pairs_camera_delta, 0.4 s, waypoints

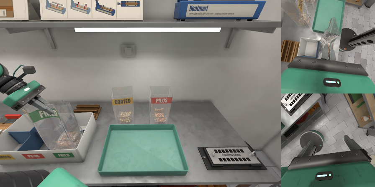R 542 282 143, 7 74 66, 90 23 -36, 110. L -363 69 461, 57 67 47, 2 56 -83, 3. Base. Head 26 34. Camera 1440, 0 -82 -57

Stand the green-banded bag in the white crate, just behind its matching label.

R: position x=+0 y=+0 z=+0 | L: position x=+2 y=+52 z=+36 rotation rx=+0.0 ry=-0.1 rz=+0.0 grip=+2 | base forward=+0 left=+0 turn_left=+0.0
